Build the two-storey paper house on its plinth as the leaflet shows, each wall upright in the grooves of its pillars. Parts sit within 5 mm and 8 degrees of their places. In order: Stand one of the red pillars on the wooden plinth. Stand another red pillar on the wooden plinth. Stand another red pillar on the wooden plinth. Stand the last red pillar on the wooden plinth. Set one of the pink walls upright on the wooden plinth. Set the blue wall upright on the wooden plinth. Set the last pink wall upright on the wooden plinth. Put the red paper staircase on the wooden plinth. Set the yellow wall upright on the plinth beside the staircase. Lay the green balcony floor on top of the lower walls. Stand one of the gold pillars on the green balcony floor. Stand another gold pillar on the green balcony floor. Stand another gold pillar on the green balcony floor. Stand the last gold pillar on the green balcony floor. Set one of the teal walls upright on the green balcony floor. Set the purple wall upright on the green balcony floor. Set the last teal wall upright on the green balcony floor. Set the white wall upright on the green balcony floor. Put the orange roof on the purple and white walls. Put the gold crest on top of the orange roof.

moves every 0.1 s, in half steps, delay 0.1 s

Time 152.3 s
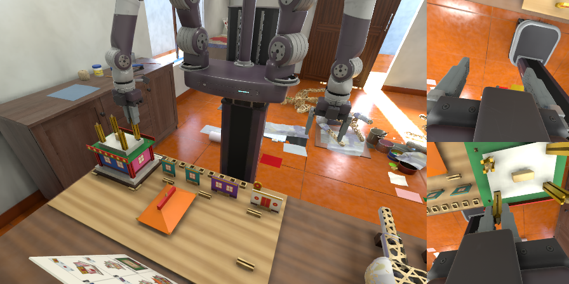C535 R424603426500600500409500541015e448486453 L596603405500600499409500542094e585479421

R500512500
R501512502
R501510502498502501500
R501510502
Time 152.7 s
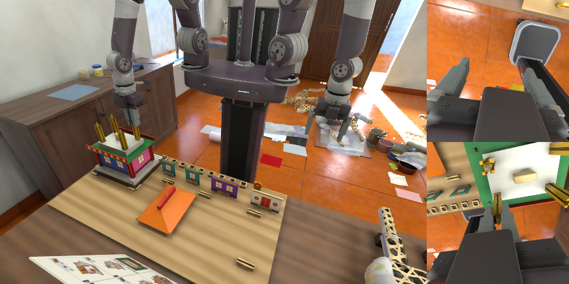C535 R424606426500600500409500541015e447488452 L596603405500600499409500542094e585479421

R501510502
R500510500
R498510501
R498506501
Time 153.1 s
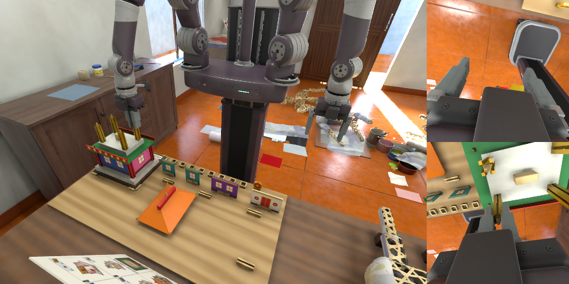C535 R424608426499600499409500542015e446490451 L596603405500600499409500542094e585479421

hold
R501500502500500500519
hold
hold
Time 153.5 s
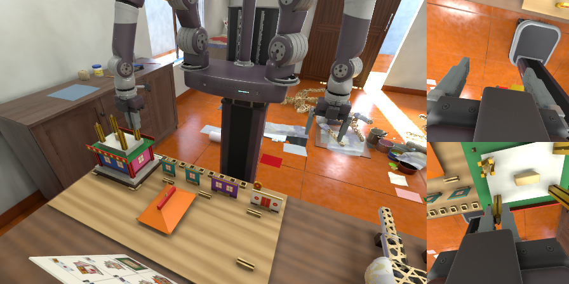C535 R424609426499600499409500542020e446490450 L596603405500600499409500542094e585479421

hold
hold
hold
R501476502
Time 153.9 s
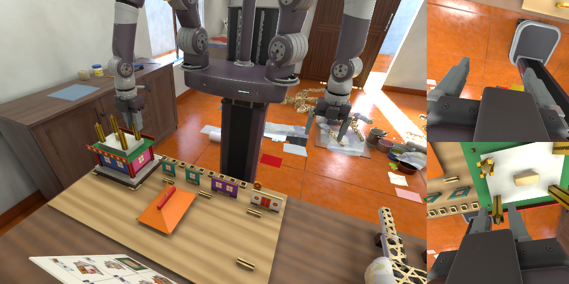C535 R424610426499600499409500542034e446490450 L596603405500600499409500542094e585479421

R501450502500498500500
R505422497500492500500
R513410495500480500500
R525436492500462500500
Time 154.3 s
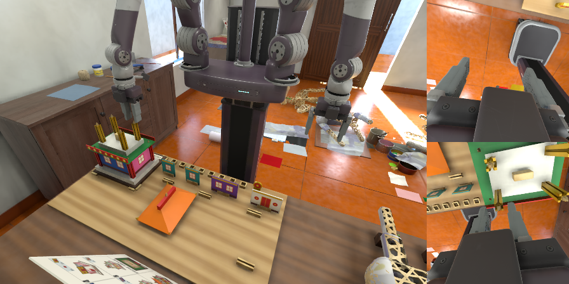C535 R424598425499600499408500538034e450484454 L596603405500600499409500542094e585479421

R534476487502448499500
R539508484502440499500
R538522483501438497495
R541532483499438498500
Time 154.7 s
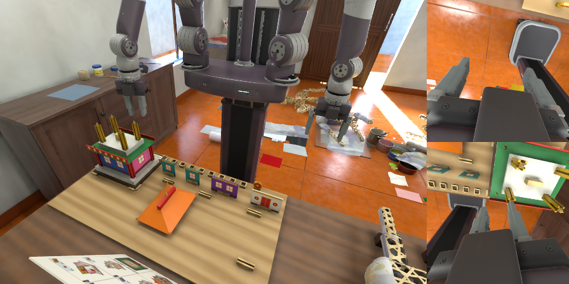C535 R433594422499600500400499494034e456480455 L596603405500600499409500542094e585479421

R541536483500440500492
R541542483500440500500
R539548484499438498500
R539554484497438499500
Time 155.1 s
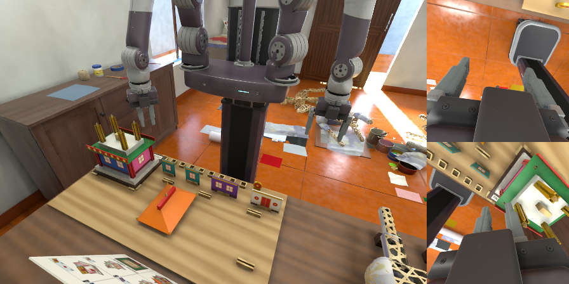C535 R440602418500600500410500456026e457484450 L596603405500600499409500542094e585479421

R539560484497440499500
R541568483498440501500
R539580484500440500500
R534594487499450498500
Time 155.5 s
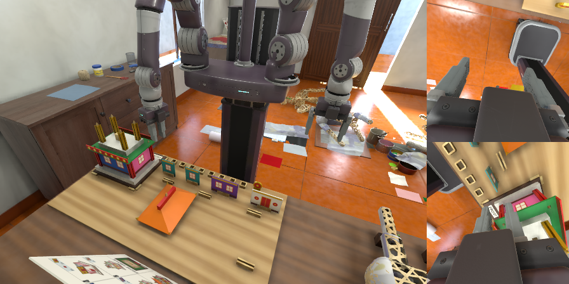C535 R449616415500600500438500421026e459493441 L596603405500600499409500542094e585479421

R526604489497460499500
R513586495497478499500
R504558500
R500528504
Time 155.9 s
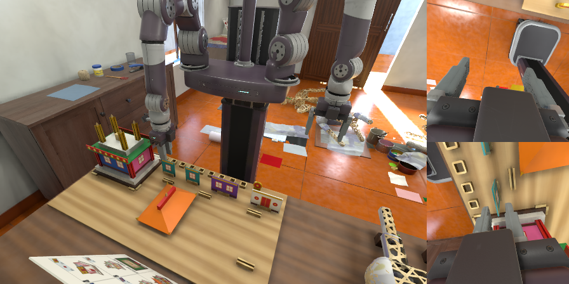C535 R454636413501600500459501409026e459509430 L596603405500600499409500542094e585479421

R499508503
hold
hold
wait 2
R499516503
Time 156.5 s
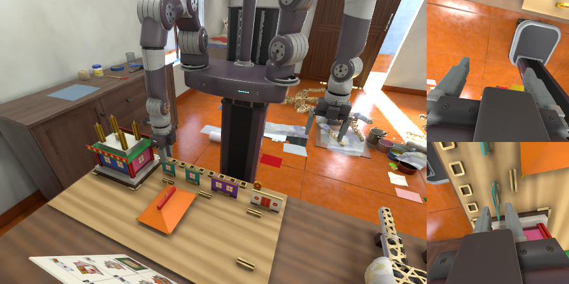C535 R454638413500600499459500409026e459513429 L596603405500600499409500542094e585479421

R501532502499500503500
R501540502
R500534500
R499522503
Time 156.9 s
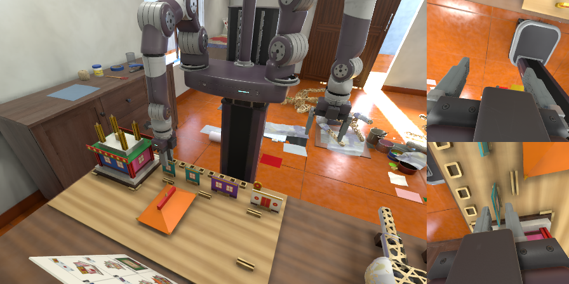C535 R454644413499600499459499409026e458518426 L596603405500600499409500542094e585479421

R499508503
hold
hold
R501498502500500500474
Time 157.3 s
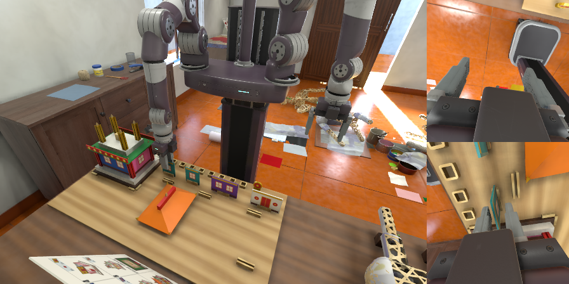C535 R454647413499600499459499409026e458521426 L596603405500600499409500542094e585479421

hold
hold
hold
hold
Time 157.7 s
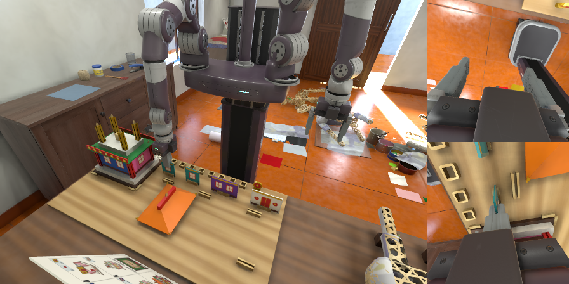C535 R454647413499600499459499409002e458521426 L596603405500600499409500542094e585479421

hold
R499472503
R499440503
R500408500
R501386502
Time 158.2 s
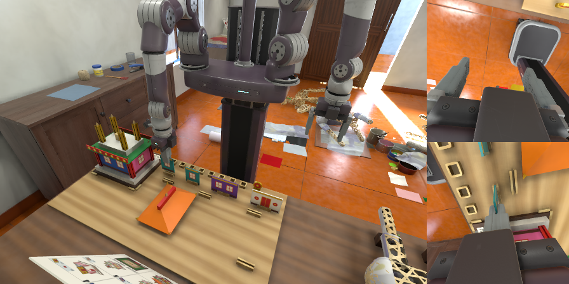C535 R454639413499600499459499409002e459515427 L596603405500600500409500541094e585479421

R501376502
R499374503
R495374503501504497500
R485378506501510497500
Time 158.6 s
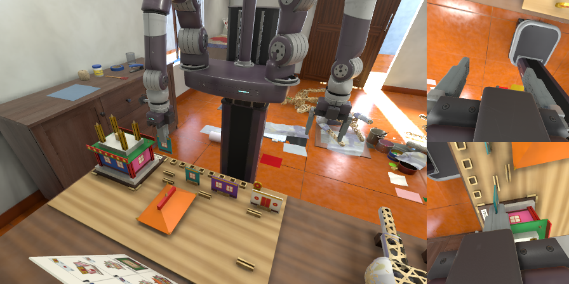C535 R454612413499600498459498409002e463494438 L596603405500600500409500542094e585479421

R462390513502528499500
R439404520504546498500
R422424524502556499500
R418440524503560501500
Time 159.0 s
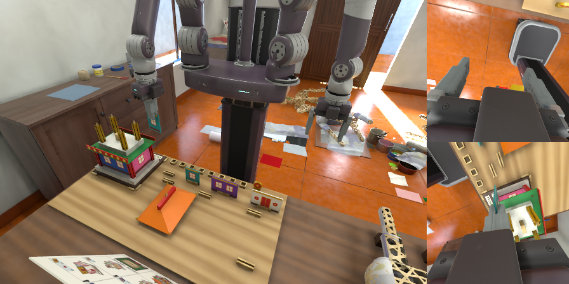C535 R444590416500600498438499422002e463478453 L596603405500600499409500542094e585479421

R416450525503562501500
R416456525503564501500
R417464527503562501500
R416468525501562502500
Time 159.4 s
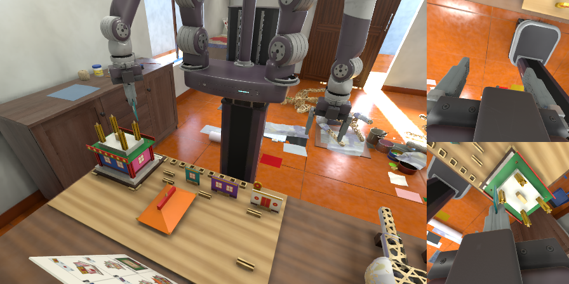C535 R427580420500600499410500457002e459475460 L596603405500600499409500542094e585479421

R416474525501562502500
R418482524501562502500
R418488524501562502500
R419498526501562502500
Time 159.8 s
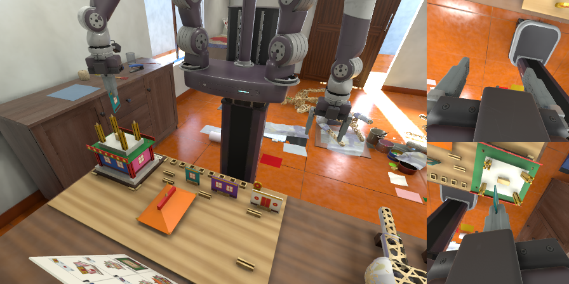C535 R410575425500600499400500500002e452475462 L596603405500600499409500542094e585479421

R421520525501560502500
R428540521500552500500
R455548514500532500500
R483546506501514502500
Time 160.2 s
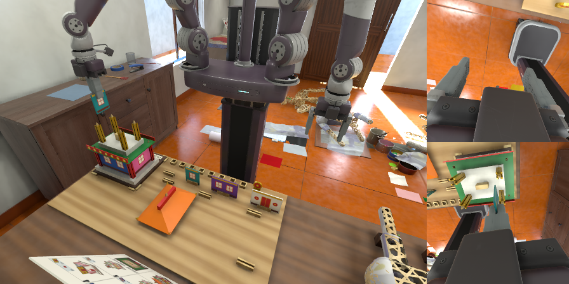C535 R394581430501600499408501539002e441480461 L596603405500600499409500542094e585479421

R497528504
hold
hold
hold
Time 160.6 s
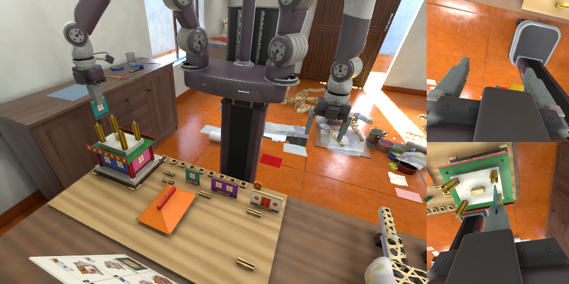C535 R393586430500600500409500542002e438484460 L596603405500600499409500541094e585479421

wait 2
R500500500
R502504499
R503506501
R503508501
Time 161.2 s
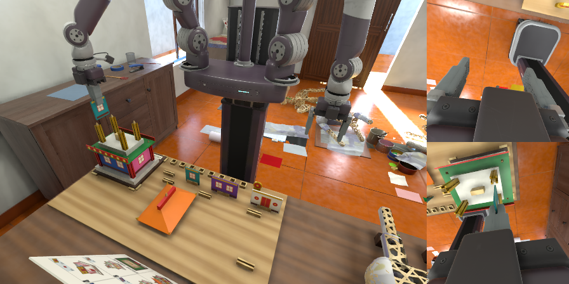C535 R393586430500600500409500542002e438484459 L596603405500600499409500542094e585479421

R501508502
R501508502
R501508502
R501508502
